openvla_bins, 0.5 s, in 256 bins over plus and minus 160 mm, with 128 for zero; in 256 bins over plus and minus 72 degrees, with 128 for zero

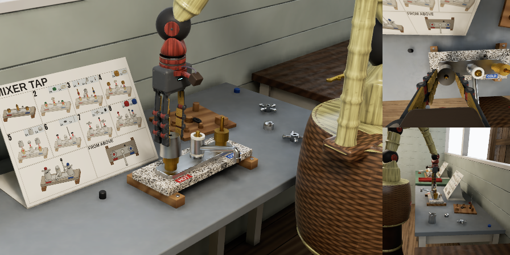R -51 14 1597, -3 91 40, 67 -28 68, 48. Base. Camera 810, 4 -92 -40

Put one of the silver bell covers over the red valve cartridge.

130 135 131 128 128 128 77 128 128 128
